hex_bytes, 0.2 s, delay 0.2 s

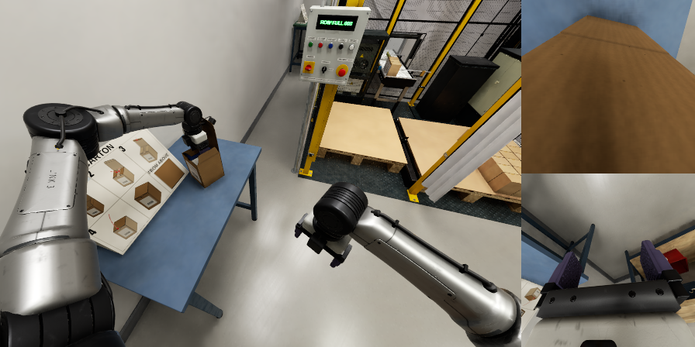R 145 455 174, 0 100 0, 72 0 -69, 94. L -260 500 592, 0 100 0, 72 0 -69, 70. Base. Camera 660, 0 74 68, 100 0 0

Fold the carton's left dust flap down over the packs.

8008008008008008000008028566A78D97FB80041B800800800
